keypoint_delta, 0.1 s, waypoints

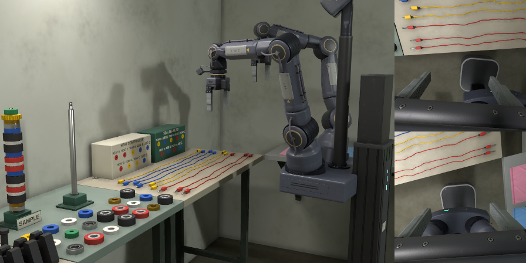R 294 109 2189, 0 100 0, 58 0 82, 110. L 85 211 1935, 0 100 0, 58 0 81, 110. Base. Camera 526, 0 16 99, 100 0 0

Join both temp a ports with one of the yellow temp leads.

R499500501501500499501500499 L498500501500500499500501499 B516505509
